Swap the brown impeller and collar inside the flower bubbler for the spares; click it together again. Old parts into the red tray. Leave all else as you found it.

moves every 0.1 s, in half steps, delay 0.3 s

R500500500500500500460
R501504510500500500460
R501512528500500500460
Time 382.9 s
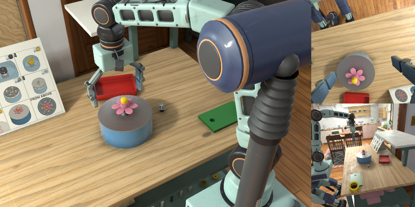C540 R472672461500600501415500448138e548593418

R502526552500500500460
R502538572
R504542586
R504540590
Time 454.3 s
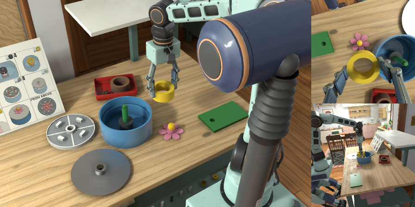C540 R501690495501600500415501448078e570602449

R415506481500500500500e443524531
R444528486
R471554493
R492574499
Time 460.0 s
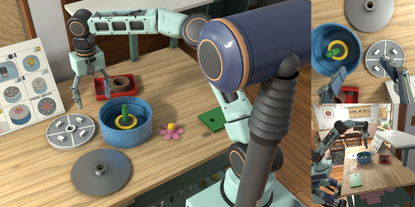C540 R441697488501600499415500448093e521627464

R456546499
R480532500
R494516503
hold
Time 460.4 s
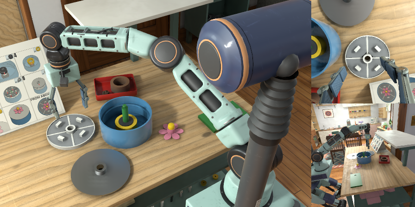C540 R423707487501600499415500448093e505641461

hold
hold
R500510500500500500460
R500520502500500500460
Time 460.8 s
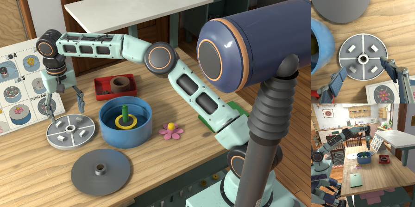C540 R422710487500600500415500447093e505641462

R500524502500500500460
R500524500500500500465
R500524500
R500524500
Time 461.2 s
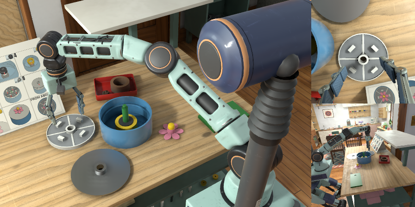C540 R422713487500600500415500447079e505642462

R500522500
R500524500
R500524500
R500524500
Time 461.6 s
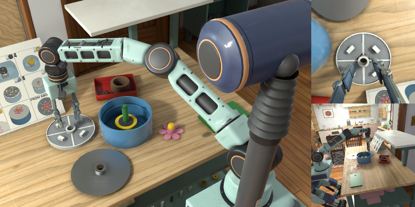C540 R422718487500600500415500447050e505643463

R500522500
R500520500
R500512500
hold
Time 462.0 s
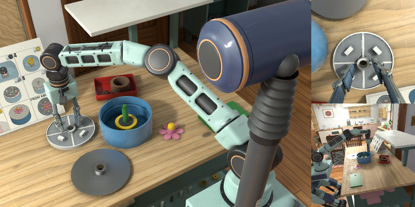C540 R422723487500600500415500447050e505645464

hold
hold
R500500500500500500460
R500500500500500500460
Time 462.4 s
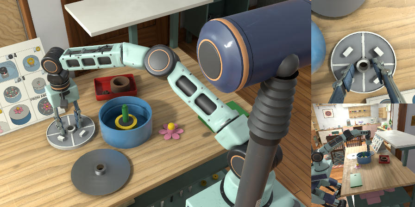C540 R422726487500600500415500447050e505645464

R500500500500500500460
R500500500500500500462
hold
hold
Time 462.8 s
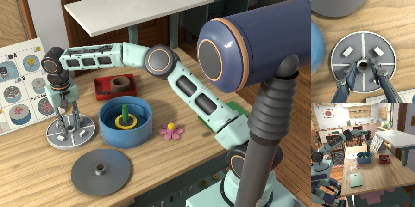C540 R422726487500600500415500447034e505645464

R500498500
R500486500
R500468500
R498444500
R500428500e503482490
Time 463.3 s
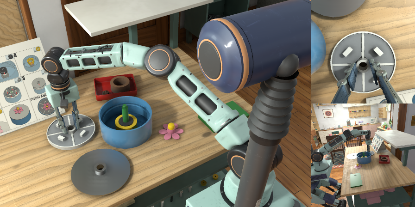C540 R422725487500600500415500447034e505645464

R500416500e502482486
R504410502e502478482
R526422499500500500500e526460495
R555442502e558444512
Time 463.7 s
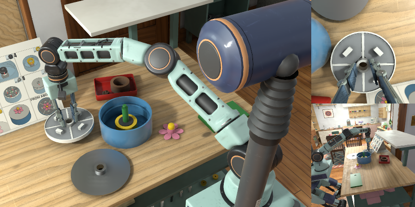C540 R422713487500600500415500447034e506641462

R579458505
R589468506
R597474505
R601478505
